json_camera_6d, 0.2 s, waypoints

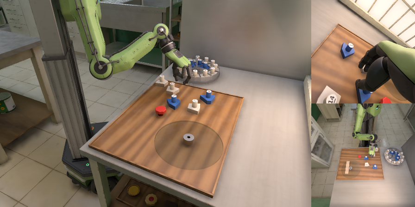R 115 -107 983, 2 85 52, 81 29 -50, 28, tips 15 26 124, 24 68 125, 7 68 126, -10 41 66. Base. Camera 568, -1 -83 -56
{"arm": {"position": [0.115, -0.107, 0.983], "rotation": [0.583, -0.431, 0.689, 0.813, 0.292, -0.505], "gripper": 0.028, "thumb": [0.015, 0.026, 0.124], "index": [0.024, 0.068, 0.125], "middle": [0.007, 0.068, 0.126], "ring": [-0.010, 0.041, 0.066]}, "base": [0.000, 0.000, 0.000]}

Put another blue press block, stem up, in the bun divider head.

{"arm": {"position": [0.115, -0.108, 0.983], "rotation": [0.582, -0.432, 0.689, 0.813, 0.292, -0.504], "gripper": 0.028, "thumb": [0.015, 0.026, 0.124], "index": [0.024, 0.068, 0.125], "middle": [0.007, 0.067, 0.126], "ring": [-0.010, 0.040, 0.065]}, "base": [0.000, 0.000, -0.083]}
